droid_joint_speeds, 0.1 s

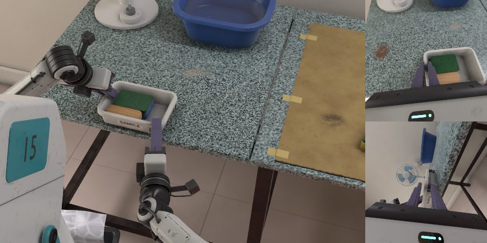R joints 91 -17 -113 78 -28 -37 -140, 454 377 44, 44 90 0, 0 0 -100, 30. L joints -7 70 43 122 58 -107 54, 395 554 49, 47 35 -81, 70 -71 11, 12. Torso joints 38. Camera 79 -492 1004, 33 63 -70, 89 -46 0

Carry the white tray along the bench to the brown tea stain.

[0.00, 0.00, 0.00, 0.00, 0.00, 0.00, 0.00, 0.76, 0.00, 0.00, 0.00, 0.00, 0.00, 0.00, 0.00, 1.00, 0.000]
